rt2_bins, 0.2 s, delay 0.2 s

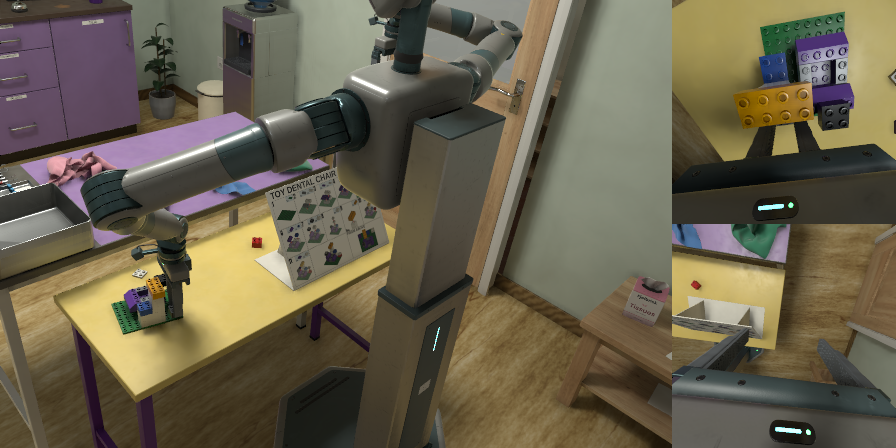R 444 -420 466, 0 0 -100, 0 -100 0, 128. L 366 431 29, -1 0 -100, 97 -23 -1, 30. Base. Camera -763 1055 1134, 57 -62 -54, -69 -72 9

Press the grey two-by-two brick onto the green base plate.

0 128 128 128 128 128 128 0 128 128 125 128 128 128 255 128 128 128
